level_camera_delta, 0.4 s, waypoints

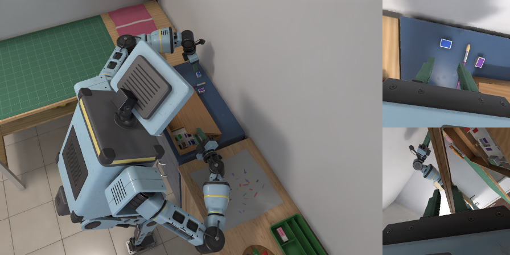R 44 1293 844, -41 0 91, -52 82 -23, 25. L 29 1343 1331, 17 98 7, 38 0 -93, 50. Base. Camera 1445, 1 83 56, 100 -1 0

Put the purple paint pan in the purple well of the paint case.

R500500500500500500499 L523543512501501497500 B500500500
